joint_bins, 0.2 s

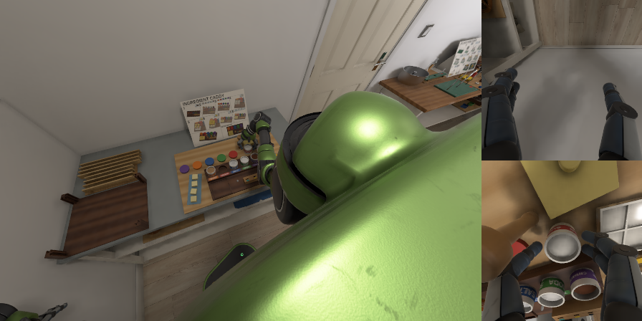R joints 44 29 63 40 -93 88, 528 -555 55, 0 0 -100, -65 -76 0, 60, tips 0 -39 145, 12 38 147, -12 38 147. L joints 35 10 96 -39 -111 -75, 407 529 84, 11 8 -99, -86 50 -6, 126, tips 0 75 145, 12 -74 147, -12 -74 147. Torso joints 676. Base. Head -45 55. Camera 85 -51 871, 40 -40 -82, -70 -71 0

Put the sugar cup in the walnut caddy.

128 128 128 128 128 128 101 128 130 128 128 126 128 128 126 128 128 128 128 128 128 128 255 128 128 128 128 128 128 128 128 128 128 128 128 128 128 128
